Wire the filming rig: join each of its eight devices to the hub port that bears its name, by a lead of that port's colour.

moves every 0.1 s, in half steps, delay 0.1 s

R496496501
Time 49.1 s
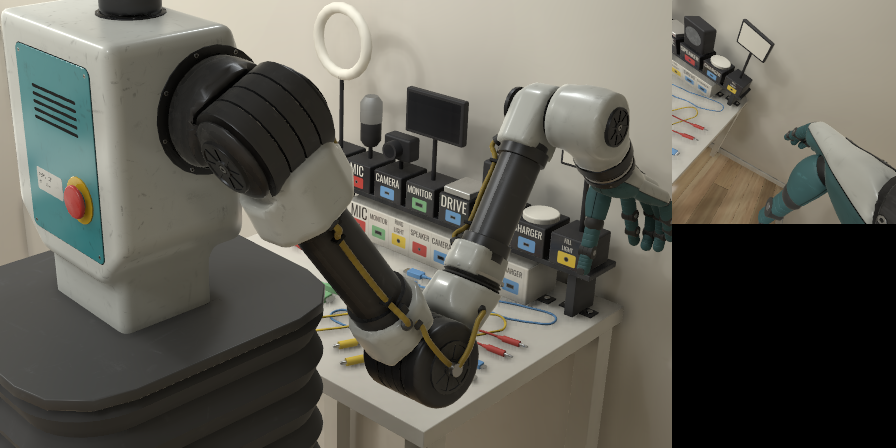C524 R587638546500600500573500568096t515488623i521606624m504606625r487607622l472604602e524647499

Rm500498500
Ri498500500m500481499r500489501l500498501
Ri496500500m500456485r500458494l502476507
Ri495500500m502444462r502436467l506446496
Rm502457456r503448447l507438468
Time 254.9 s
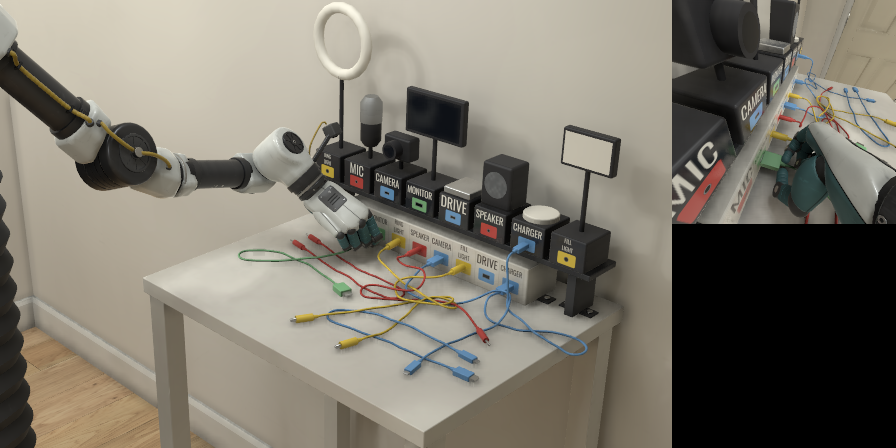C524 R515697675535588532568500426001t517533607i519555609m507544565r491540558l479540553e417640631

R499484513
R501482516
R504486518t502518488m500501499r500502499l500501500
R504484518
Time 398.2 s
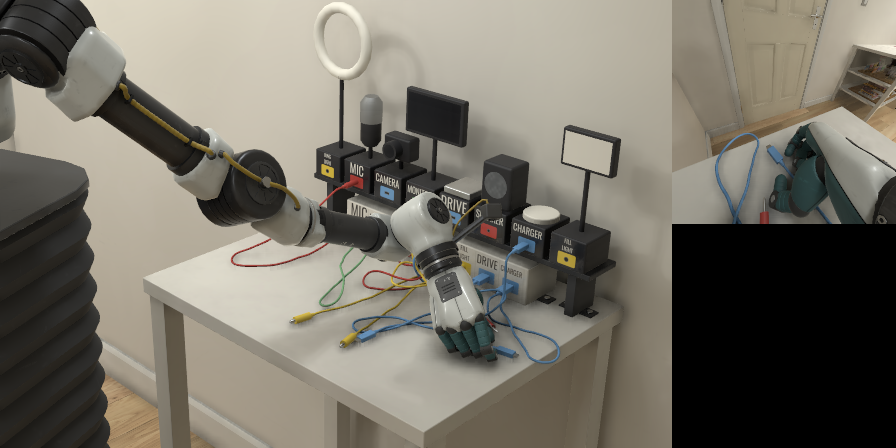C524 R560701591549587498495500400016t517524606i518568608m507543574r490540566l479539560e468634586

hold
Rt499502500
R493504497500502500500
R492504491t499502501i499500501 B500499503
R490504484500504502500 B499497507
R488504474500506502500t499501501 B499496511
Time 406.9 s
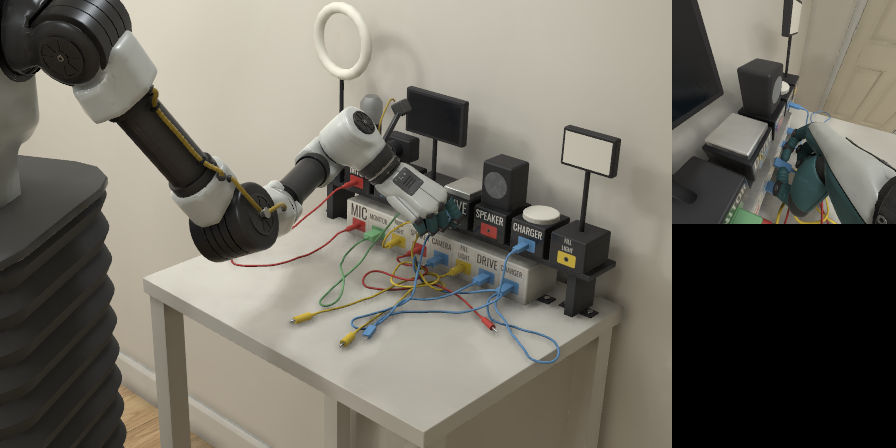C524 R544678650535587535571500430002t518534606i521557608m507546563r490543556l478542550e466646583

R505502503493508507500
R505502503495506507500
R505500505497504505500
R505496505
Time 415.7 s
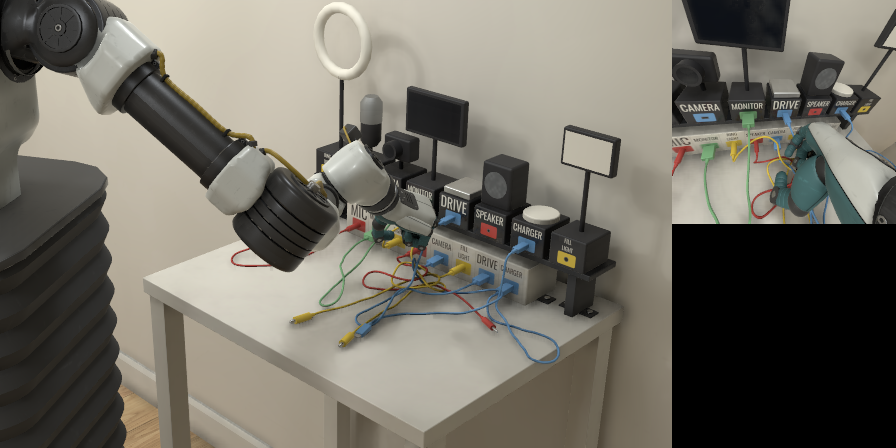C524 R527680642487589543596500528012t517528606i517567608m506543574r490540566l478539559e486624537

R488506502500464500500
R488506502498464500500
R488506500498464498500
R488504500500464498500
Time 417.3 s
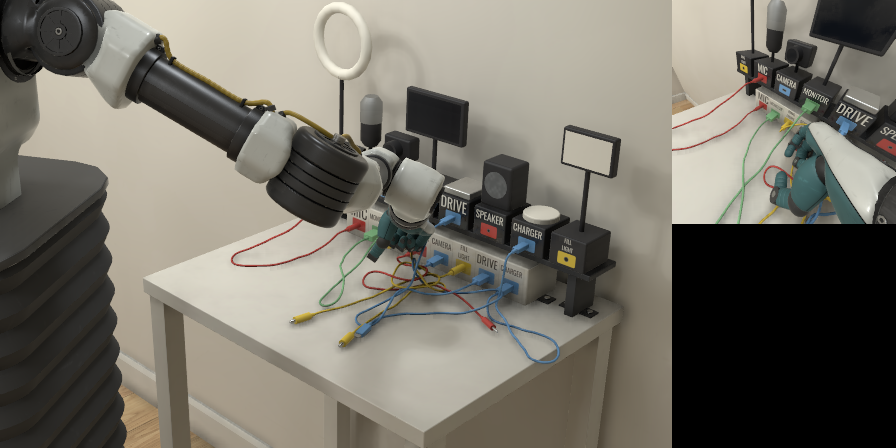C524 R519685641461590519542499591012t517528606i517567608m506543574r490540566l478539559e495612543

hold
R498496500500500500500
hold
hold
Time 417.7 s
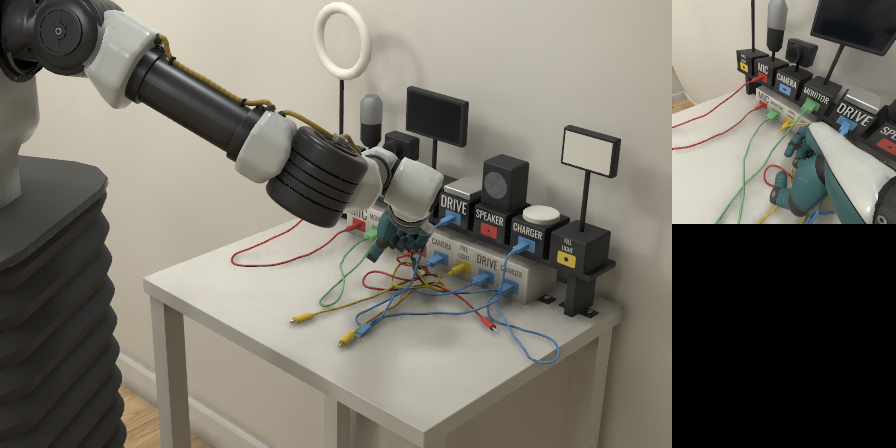C524 R519685641461590518542500591012t517528606i517567608m506543574r490540566l478539559e495612543

R497500496500494500500
R496500491500486500500
R495498485500478498500
R494498481500472498500
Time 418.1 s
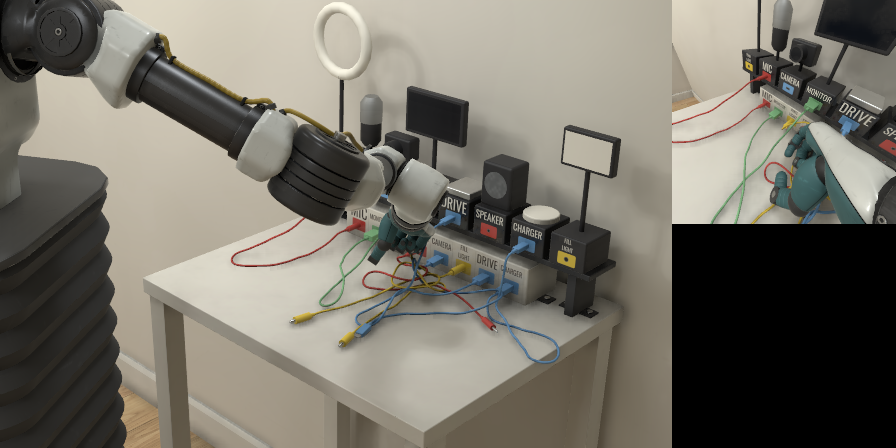C524 R519686639460590516536500593012t517528606i517567608m506543574r490540566l478539559e495612543

R495500476500468500500
R495500475500464500500
R495500475500462498500
R494500473500462498500
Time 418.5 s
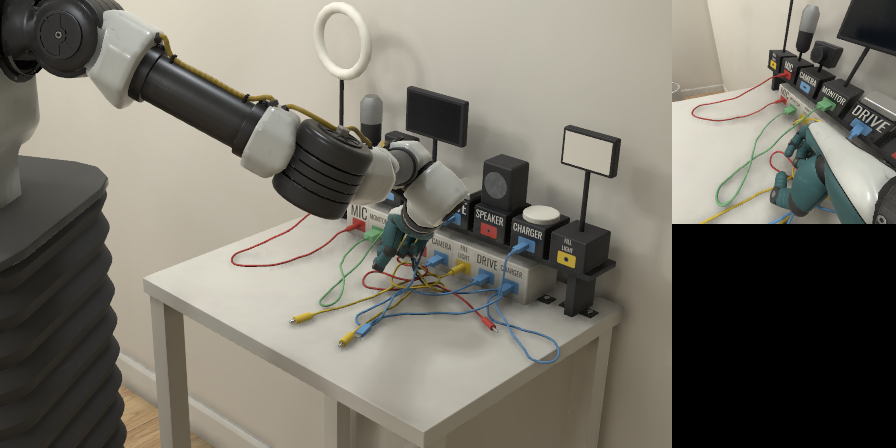C524 R518687634458591506512499599012t517528606i517567608m506543574r490540566l478539559e496611545

R492500473500462500500
R492500473500462500500
R492500473500464498500
R494500473500464498500
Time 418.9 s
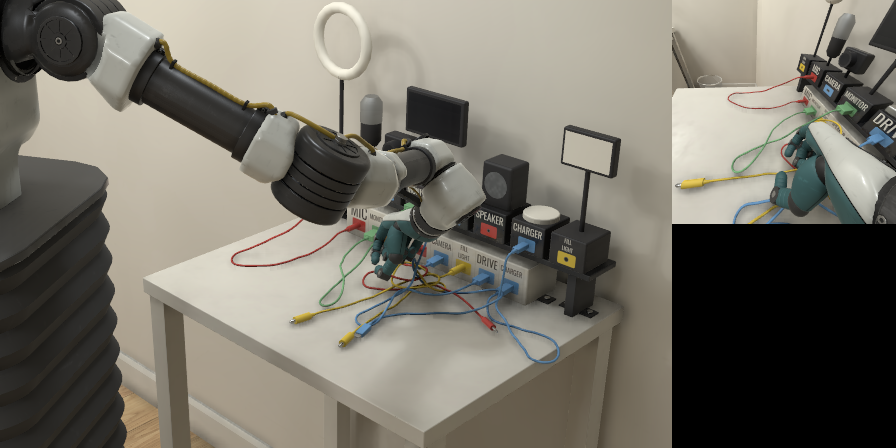C524 R517687628459591494484499599012t517528606i517567608m506543574r490540566l478539559e496614550

R494502473498464500500
R494502473498464500500
R492502469500464498500
R493504465500464498500
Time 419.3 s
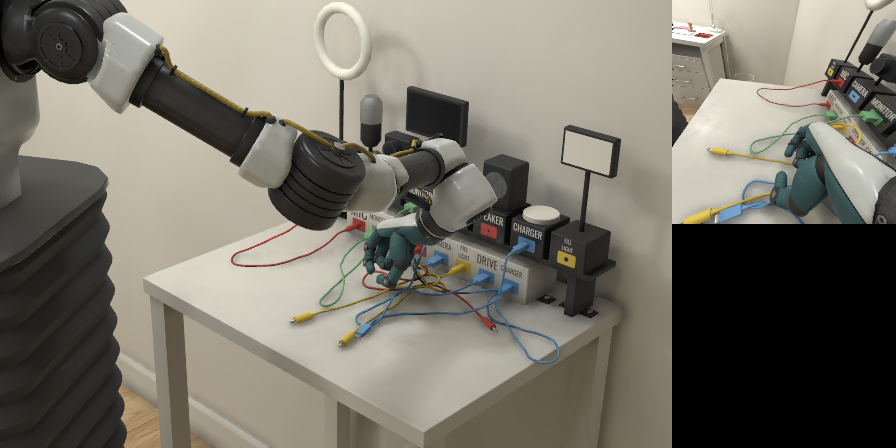C524 R516688621462591483459500591012t517528606i517567608m506543574r490540566l478539559e494618555

R492508461500466500500
R492510459500468500500
R492510459500468498500
R490510459500470498500
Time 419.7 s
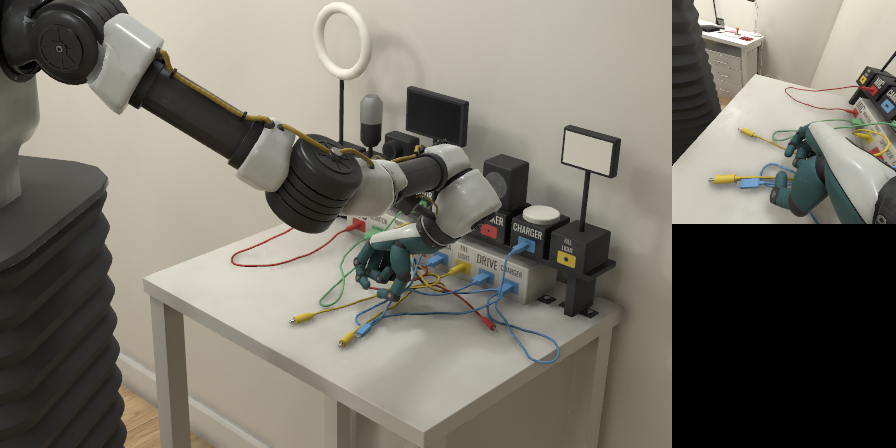C524 R516691613468591475438499578012t517528606i517567608m506543574r490540566l478539559e493621557

R491508465500476500500
R494506473500482500500
R497500486500490500500
R497498495
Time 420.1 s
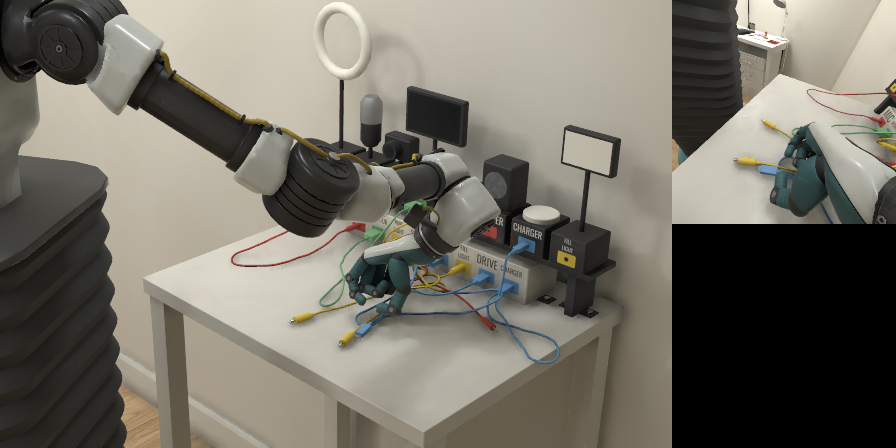C524 R515693606473592470426499567012t517528606i517567608m506543574r490540566l478539559e492622557

hold
hold
R488498492502494498500t500498500i500501500
R478502482503486495500
R474504475505484495500
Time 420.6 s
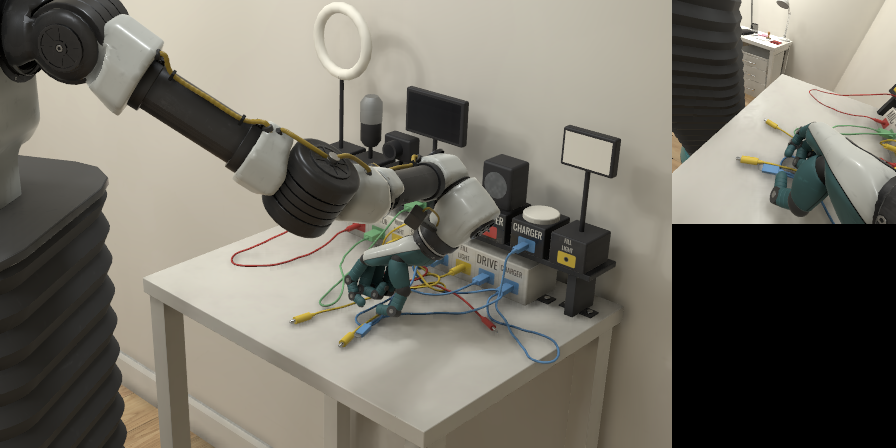C524 R514693605474592470424499565013t517528606i517567608m506543574r490540566l478539559e492622556

R472504475505482495500
R472506475505482495500
R470506475505482495500
R475510477505484497500
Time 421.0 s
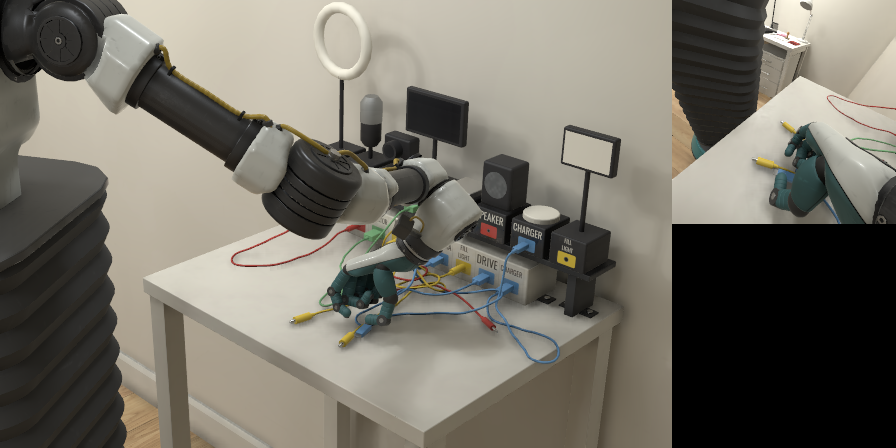C524 R509695600481594470416500555015t517526606i517568608m506544574r490540566l478539559e493619549

R482516481505488497500
R488520490504494499500
R492520500
R487512507
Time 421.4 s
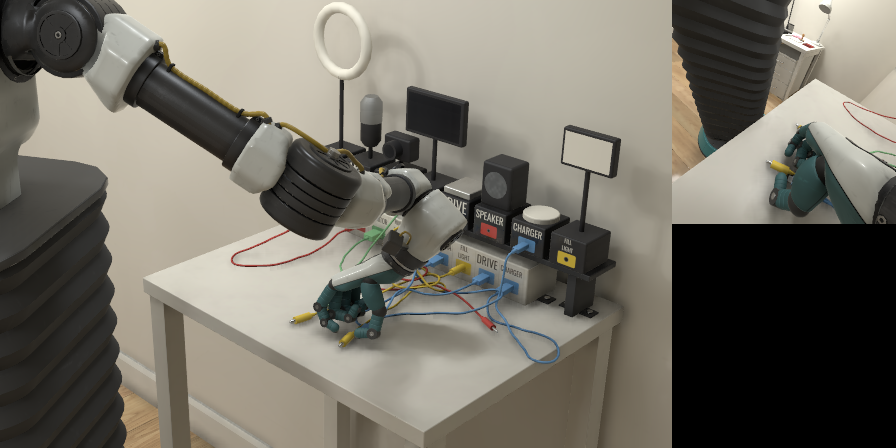C524 R505699596486595472412500547015t517526606i517568608m506544574r490540566l478539559e492618545

R480502510
R476496511
R476496511
R480494510
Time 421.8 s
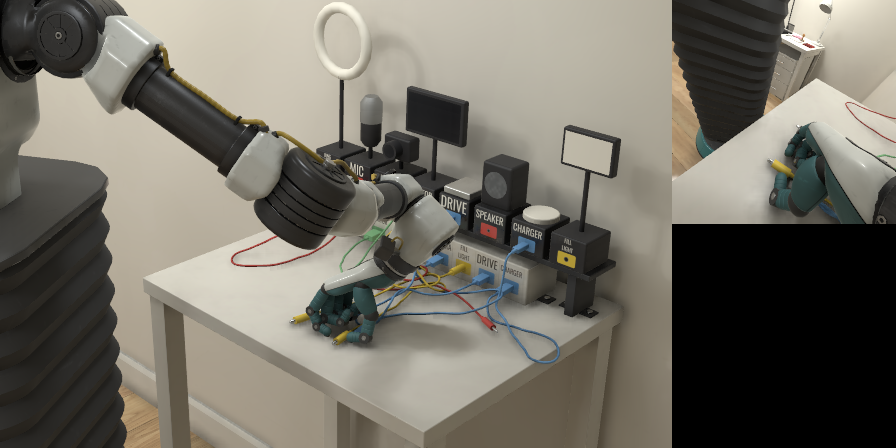C524 R502701598486595473412500547015t517526606i517568608m506544574r490540566l478539559e491620545

R484490510
R495478505
R509468502498500500500
R524470509496502501500
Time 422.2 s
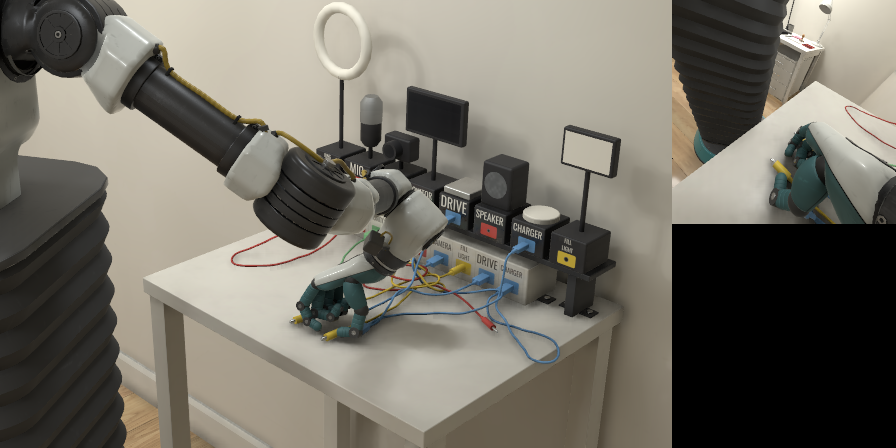C524 R499699599486595473412500547015t517526606i517568608m506544574r490540566l478539559e491619544

R536478517493502504500
R541486522491504504500
R544488524491504504500
R542488524493504504500
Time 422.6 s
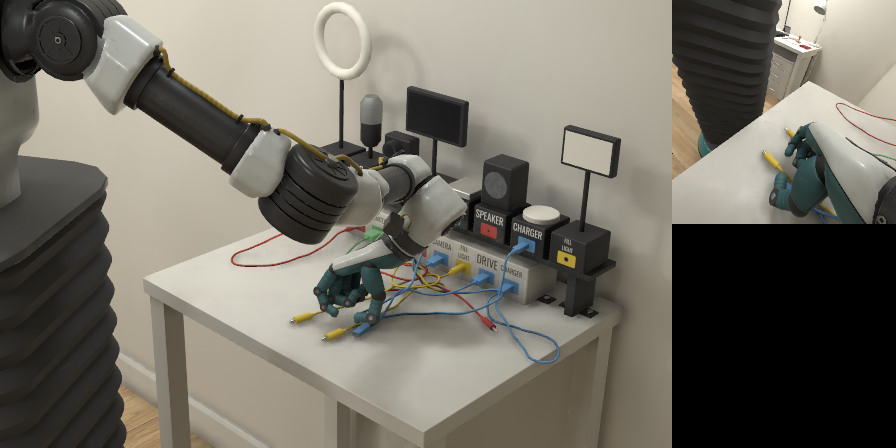C524 R507695602483593469413501548015t517526606i517568608m506544574r490540566l478539559e492621551

R535488521493502504500
R521492512
R505494503498500500500
hold
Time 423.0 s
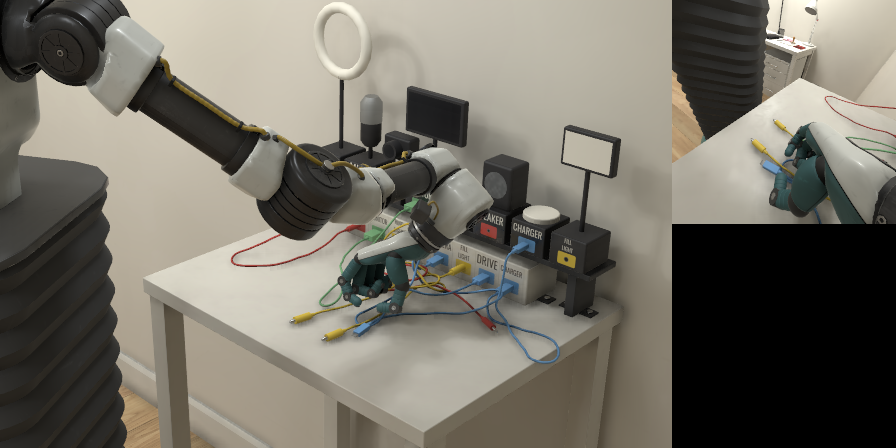C524 R514693606480591465414500550015t517526606i517568608m506544574r490540566l478539559e490626564

hold
R495500495504494497500
R493506493505488497500t500504499i500496499m500500499r500500499
R492508491509484494500t500501500i500499500m501500500r500500501
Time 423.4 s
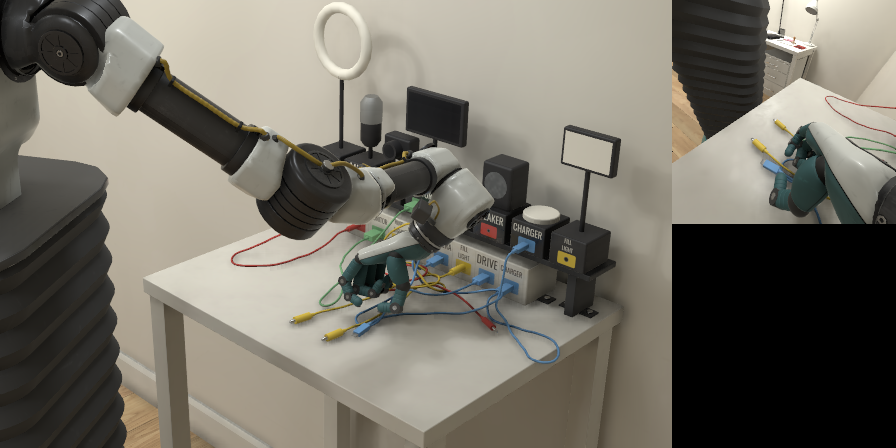C524 R514693606481592465413500549015t517526606i517568608m506544574r490540566l478539559e490626563

R492508491509482494500t500506498i501494498m500500498r500500499l501500499
R494510489509480496500t500500501i500501501m500500501r500500501l501500500
R492512491509484496500t500499501
R494514493505490497500m500500501l500500501
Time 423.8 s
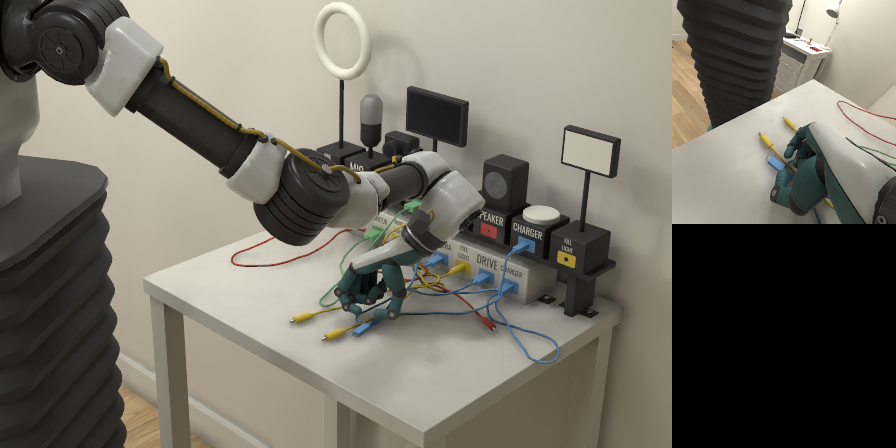C524 R513696604488594469407501537009t517530605i518564607m506544573r490540565l479539559e489627561

R497514496i500501500
R502512498
R507506496
R511502492
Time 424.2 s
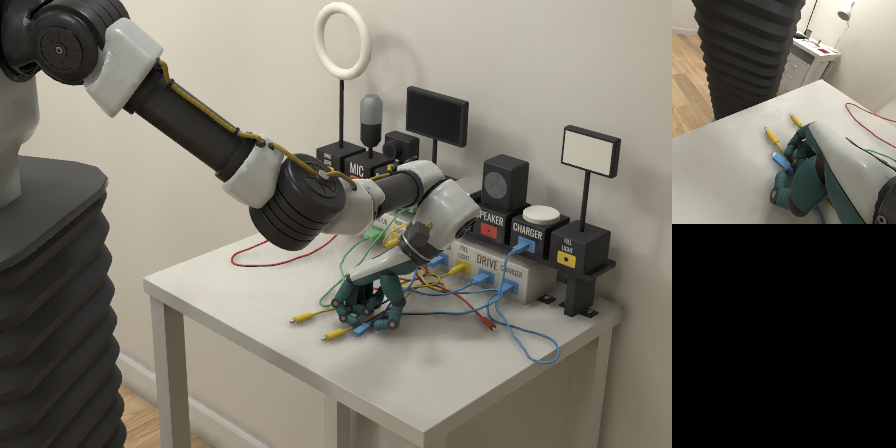C524 R514700603491595471406501533012t517528607i518566608m506544574r490540566l479539560e488628561

R511502492
R507500494
hold
Ri499499500
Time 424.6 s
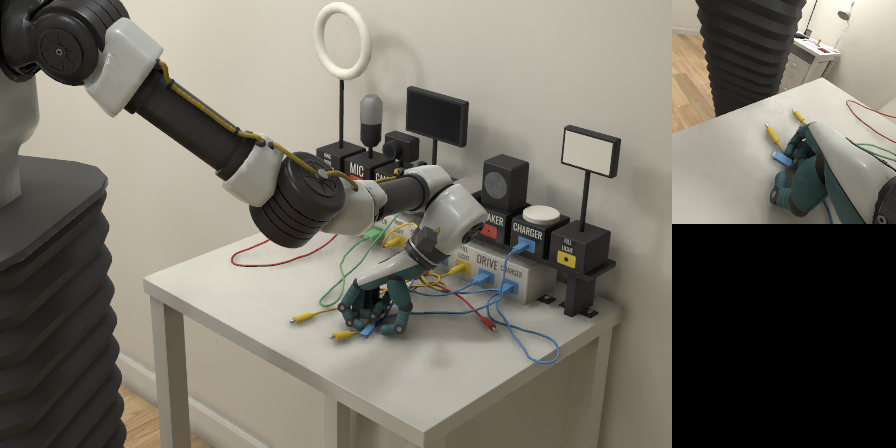C524 R516701602490595471406501533013t517528607i518567608m506544574r490540566l479539560e488629563

hold
hold
Rt500501500
Rt500505500i500495501
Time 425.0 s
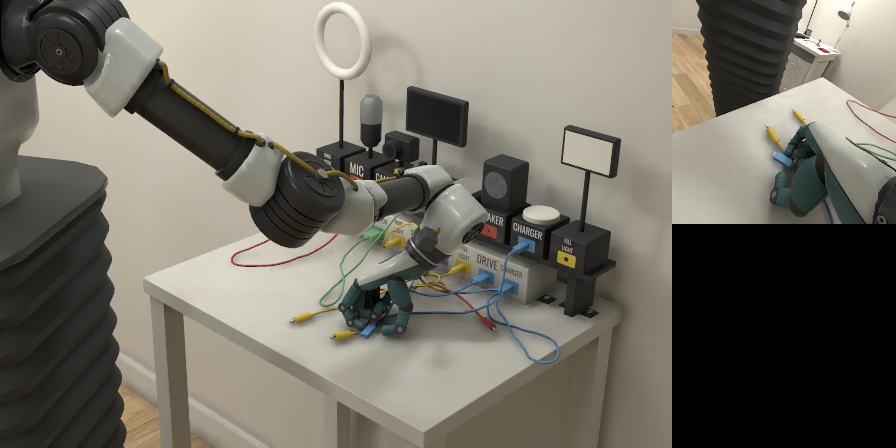C524 R516701602491595471406501533013t517527607i517567607m506543574r490540566l479539560e488628563

hold
Ri501495500
Ri501495500
Rt500501500i501495500
